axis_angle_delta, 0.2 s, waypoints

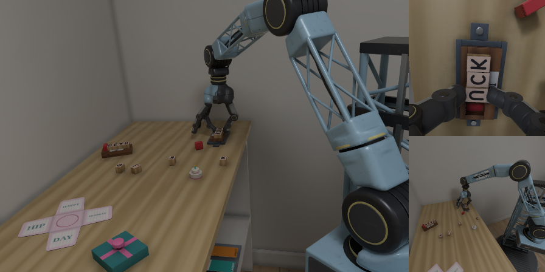R -62 -719 47, 3 -4 -100, 65 -76 5, 23, tips 0 -25 175, 30 95 176, 0 21 177, -30 94 176. Base. Camera 706 290 496, -53 -77 -35, -80 59 -9

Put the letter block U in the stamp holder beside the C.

position: 0.1 0.0 -0.2; rotation: 0.88 -0.39 -0.26 0.1; gripper: 0.9; thumb: 0.0 0.1 0.0; index: 0.0 0.1 -0.1; middle: 0.0 -0.1 0.0; ring: 0.0 0.0 0.0
base: 0.0 0.0 0.0
